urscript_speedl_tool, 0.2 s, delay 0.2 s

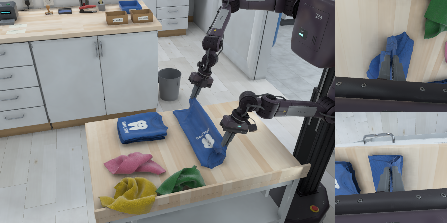R 144 825 1348, -33 94 -9, 91 34 25, 4. L 248 825 976, -33 94 -9, -90 -34 -26, 4. Base. Camera 1713, 1 56 83, 100 -2 0

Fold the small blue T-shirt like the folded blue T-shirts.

speedl(in_tool([0.000, 0.070, 0.030, 0.00, 0.00, 0.00]), a=5) # right
rq_move(240) # right
speedl(in_tool([0.004, -0.070, 0.034, 0.00, 0.00, 0.00]), a=5) # left
rq_move(255) # left
set_base([0.000, 0.000, 0.00])
